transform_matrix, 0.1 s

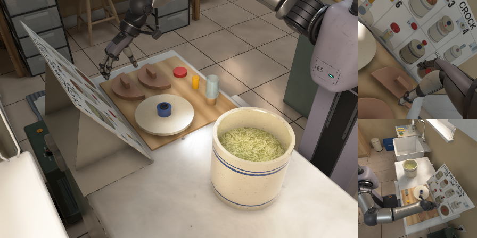R 598 -358 86, 0 1 -100, 100 5 0, 81, tips 13 -11 103, 20 89 104, 5 90 105, -9 34 55. Base. Camera 875 481 684, -36 -64 -68, -86 51 -2
matrix: -0.053 0.999 0.002 0.598 0.999 0.053 0.005 -0.358 0.005 0.003 -1.000 0.086; gripper: 0.081; thumb: 0.013 -0.011 0.103; index: 0.020 0.089 0.104; middle: 0.005 0.090 0.105; ring: -0.009 0.034 0.055
base: 0.000 0.000 0.000

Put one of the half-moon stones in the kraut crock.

matrix: -0.044 0.999 0.001 0.597 0.999 0.044 0.006 -0.358 0.006 0.001 -1.000 0.064; gripper: 0.066; thumb: 0.013 0.000 0.104; index: 0.020 0.075 0.105; middle: 0.005 0.078 0.105
